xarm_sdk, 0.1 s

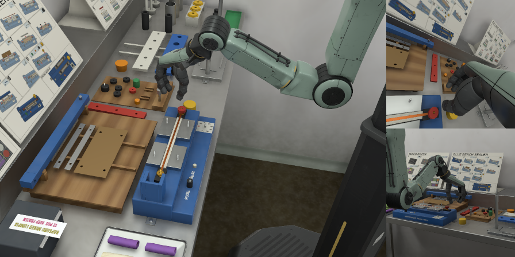R 442 277 118, 0 0 -100, 99 15 0, 34, tips 19 30 149, 31 83 150, 9 83 150, -13 48 80. Base. Camera -379 912 855, 57 -50 -65, -63 -77 4
arm.set_servo_cartesian([441.6, 276.5, 117.6, -179.7, 0.1, 98.5])
arm.set_gripper_position(252)
arm.move_thumb(19.3, 29.7, 148.7)
arm.move_index(30.6, 82.7, 150.0)
arm.move_middle(8.5, 83.3, 149.9)
arm.move_ring(-13.3, 48.0, 79.6)
base.move(0.0, 0.0, 0.0)

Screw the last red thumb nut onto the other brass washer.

arm.set_servo_cartesian([455.3, 277.4, 115.2, -180.2, -0.2, 107.2])
arm.move_thumb(19.6, 29.0, 148.9)
arm.move_index(30.6, 82.8, 150.0)
arm.move_middle(8.5, 83.3, 149.8)
arm.move_ring(-13.3, 48.3, 79.4)
